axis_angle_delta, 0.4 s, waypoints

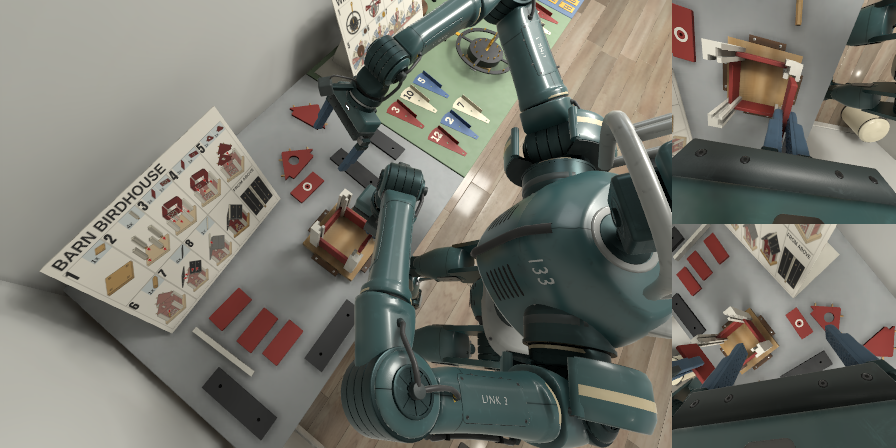R 486 -175 233, 32 27 -91, 64 -77 0, 110. L 351 -27 167, -1 0 -100, -91 41 1, 7. Base. Camera 443 249 819, -1 -38 -92, -97 -21 10

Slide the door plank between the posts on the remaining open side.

right position: 0.0 0.0 0.0
left position: 0.0 0.0 -5.9; gripper: 0.0
base: 0.0 0.0 0.0
